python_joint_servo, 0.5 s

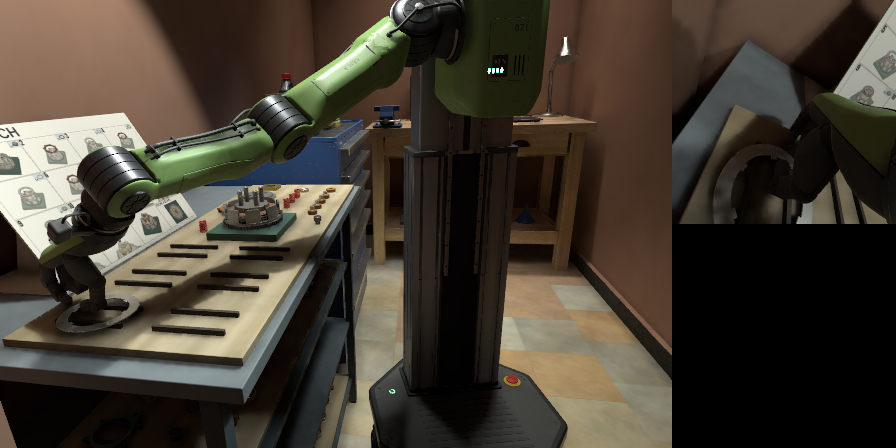R joints 34 51 40 -83 83, 389 -726 834, -4 -4 -100, -45 -89 6, 12, tips 17 28 106, 17 66 107, 7 43 74, -10 40 66. Torso joints 673. Base. Camera 951 -384 1121, -95 5 -31, 7 100 -5
arm.servo_j([0.600, 0.892, 0.696, -1.446, 1.456])
arm.gripper.move(0.012)
arm.move_thumb(0.017, 0.028, 0.106)
arm.move_index(0.017, 0.066, 0.107)
arm.move_middle(0.007, 0.043, 0.074)
arm.move_ring(-0.010, 0.040, 0.066)
torso.move(0.673)
base.move(0.000, 0.000, 0.000)

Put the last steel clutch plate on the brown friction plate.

arm.servo_j([0.600, 0.891, 0.696, -1.446, 1.456])
arm.gripper.move(0.004)
arm.move_thumb(0.017, 0.033, 0.106)
arm.move_index(0.017, 0.060, 0.107)
